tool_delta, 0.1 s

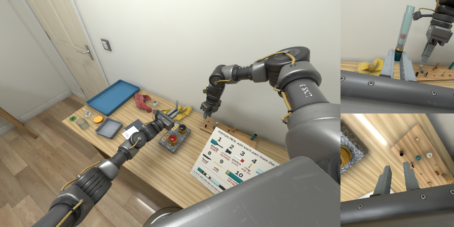R 231 615 532, 0 100 0, 87 0 50, 25. L 35 556 517, 70 0 71, 71 0 -70, 12. Base. Head -20 48. Camera 751, 0 74 67, 100 0 0

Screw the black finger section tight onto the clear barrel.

R495509537500500481500 L499500500500500500488 B500500500
